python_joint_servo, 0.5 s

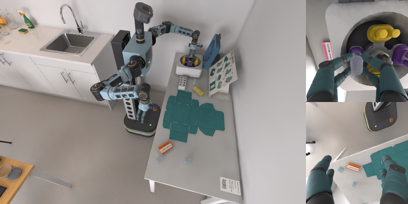R joints 99 128 -81 133 -83 106 115, 218 -471 272, 0 0 -100, 34 94 0, 112, tips 19 -66 131, 19 66 131, -19 66 131, -19 -66 131. L joints 53 76 -57 91 -98 87 -79, 457 454 141, 1 -1 -100, -4 -100 1, 17, tips 19 15 129, 19 -18 130, -19 -18 130, -19 18 130. Torso joints 716. Base. Camera 403 -987 1094, -16 59 -79, 97 25 -1
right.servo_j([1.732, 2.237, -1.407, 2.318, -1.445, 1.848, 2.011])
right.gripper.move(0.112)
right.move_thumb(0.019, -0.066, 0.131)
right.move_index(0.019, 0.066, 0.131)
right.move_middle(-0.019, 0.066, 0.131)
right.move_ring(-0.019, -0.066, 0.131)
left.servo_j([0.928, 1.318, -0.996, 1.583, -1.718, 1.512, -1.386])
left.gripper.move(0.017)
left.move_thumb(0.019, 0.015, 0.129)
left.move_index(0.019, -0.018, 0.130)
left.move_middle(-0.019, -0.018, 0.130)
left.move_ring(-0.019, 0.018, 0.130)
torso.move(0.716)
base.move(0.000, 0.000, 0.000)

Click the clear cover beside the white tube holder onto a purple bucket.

left.servo_j([0.926, 1.319, -0.997, 1.582, -1.717, 1.508, -1.387])
left.gripper.move(0.032)
left.move_thumb(0.019, 0.025, 0.130)
left.move_index(0.019, -0.025, 0.131)
left.move_middle(-0.019, -0.027, 0.130)
left.move_ring(-0.019, 0.026, 0.130)
